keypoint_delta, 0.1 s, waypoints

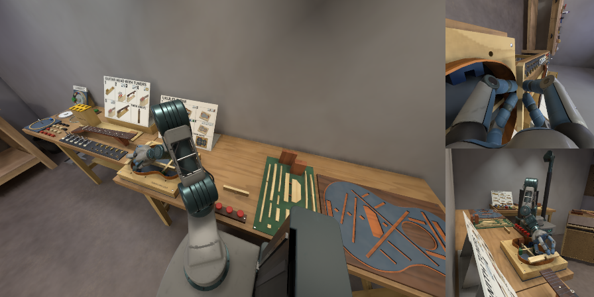R -486 602 571, -83 47 31, -6 -63 78, 18, tips 0 -18 155, 19 0 156, 0 19 156, -18 0 156. Base. Head -69 43. Camera 694, 0 68 73, 100 0 0

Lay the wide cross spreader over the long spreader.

R500474501499491509501509487t500510495i479500488m500478487r521500488 B501500499 E500500
